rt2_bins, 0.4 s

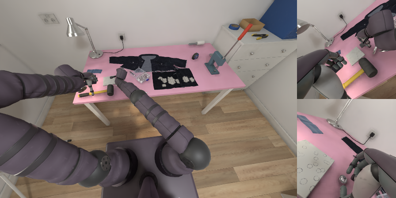R 834 191 11, 23 12 -96, 95 18 25, 17, tips 15 18 122, 15 65 122, 7 35 80, -9 32 70, -22 32 62. L 564 323 202, 0 0 -100, -100 0 0, 114, tips 15 24 137, 21 -109 141, 4 -109 141, -13 -110 136, -28 -111 118. Camera 43 -6 773, 54 -7 -84, -12 -99 0

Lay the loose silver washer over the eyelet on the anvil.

0 123 106 149 126 133 123 214 128 128 128 128 128 128 128 128 128 128 128 128 128 128 128 128 128 128 128 128 128 0 128 128 128 128 128 128 128 128 128 128 128 128 128 128 128
